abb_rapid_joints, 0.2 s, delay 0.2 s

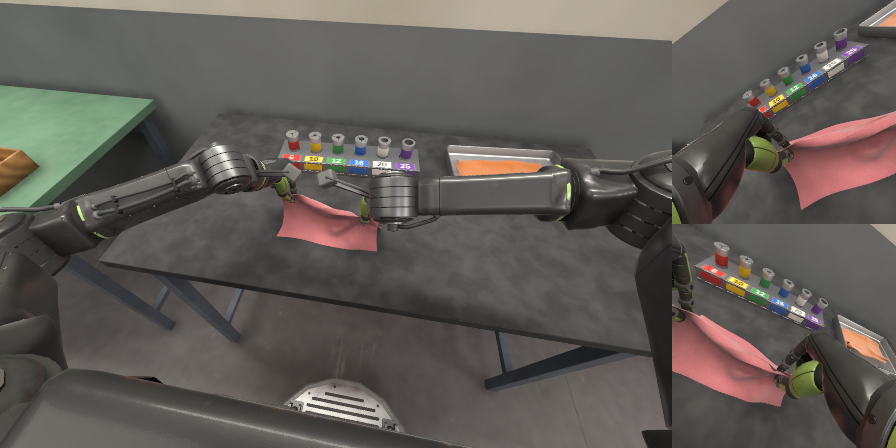R joints 90 20 -103 110 -135 78 -70, 479 12 80, 4 17 -98, 99 -13 2, 0, tips 15 38 124, 17 54 125, 6 45 64, -10 43 57, -22 42 52. L joints 56 55 -64 116 40 -64 63, 516 190 82, 10 -17 -98, -99 3 -11, 0, tips 15 -40 124, 16 -53 126, 6 -45 64, -10 -42 58, -21 -41 52. Torso joints 430. Base. Head 10 52. Camera 98 14 542, 60 10 -79, 17 -99 0
T_ROB_R: MoveAbsJ [89.6,20.0,-102.8,109.8,-135.2,77.7,-70.0], vmax, fine, tool0;
T_ROB_R: g_MoveTo 0.0;
T_ROB_R: Set_thumb [15.4,37.9,124.0];
T_ROB_R: Set_index [16.9,53.6,125.0];
T_ROB_R: Set_middle [6.5,44.6,63.8];
T_ROB_R: Set_ring [-10.5,42.6,56.8];
T_ROB_R: Set_little [-21.6,41.6,51.9];
T_ROB_L: MoveAbsJ [56.3,55.2,-63.8,115.7,40.4,-63.8,62.5], vmax, fine, tool0;
T_ROB_L: g_MoveTo 0.0;
T_ROB_L: Set_thumb [15.0,-39.8,124.2];
T_ROB_L: Set_index [16.3,-53.4,125.5];
T_ROB_L: Set_middle [6.3,-44.7,64.2];
T_ROB_L: Set_ring [-10.0,-42.1,57.6];
T_ROB_L: Set_little [-21.4,-41.0,52.4];
Set_torso [430.0];
Set_base [0.0,0.0,0.0];
Set_head [9.6,52.0];

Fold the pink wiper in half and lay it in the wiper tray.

T_ROB_R: MoveAbsJ [97.0,20.8,-96.9,111.3,-125.5,82.2,-73.3], vmax, fine, tool0;
T_ROB_R: Set_thumb [15.4,43.7,122.1];
T_ROB_R: Set_index [16.9,47.6,123.1];
T_ROB_R: Set_middle [6.4,44.5,63.0];
T_ROB_R: Set_ring [-10.6,42.7,56.6];
T_ROB_R: Set_little [-21.1,41.6,52.1];
T_ROB_L: MoveAbsJ [65.8,55.9,-61.1,117.0,51.9,-70.0,57.7], vmax, fine, tool0;
T_ROB_L: Set_thumb [15.5,-47.2,122.0];
T_ROB_L: Set_index [17.4,-45.7,123.1];
T_ROB_L: Set_middle [6.3,-44.8,64.1];
T_ROB_L: Set_ring [-10.0,-42.3,57.4];
T_ROB_L: Set_little [-20.7,-40.2,53.0];
Set_base [0.1,-0.1,0.0];
